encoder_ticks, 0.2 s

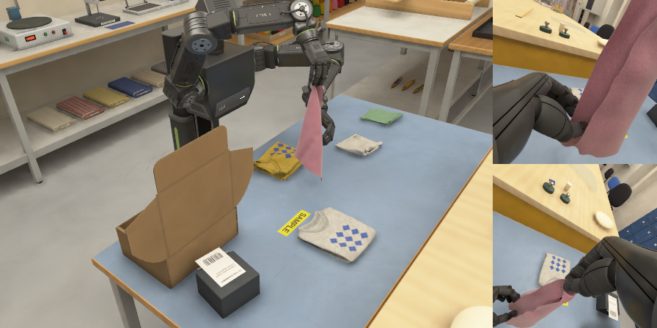R joints 147 13 -124 75 111 -80 70, 561 -83 386, 0 0 -100, 93 -37 0, 0, tips 12 33 105, 15 43 105, 3 42 106, -10 39 102, -23 40 92. L joints 96 34 -101 112 31 -35 141, 548 -63 178, 8 -86 -50, -100 -9 0, 15, tips 12 -25 105, 17 -53 106, 4 -53 105, -10 -54 102, -23 -55 92. Torso joints 617. Base. Camera 1187 -1118 882, -56 62 -55, 76 65 -4
3718,2196,632,2904,3316,1142,2845,0,12,33,105,15,43,105,3,42,106,-10,39,102,-23,40,92,3139,2439,903,3317,2401,1653,3650,15,12,-25,105,17,-53,106,4,-53,105,-10,-54,102,-23,-55,92,617,0,0,2048

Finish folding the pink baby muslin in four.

3718,2196,632,2904,3316,1142,2845,0,15,56,96,16,30,101,4,36,103,-10,39,102,-23,41,92,3159,2438,878,3292,2447,1730,3601,15,13,-25,104,17,-53,106,4,-52,104,-10,-54,102,-23,-55,92,617,0,0,2048
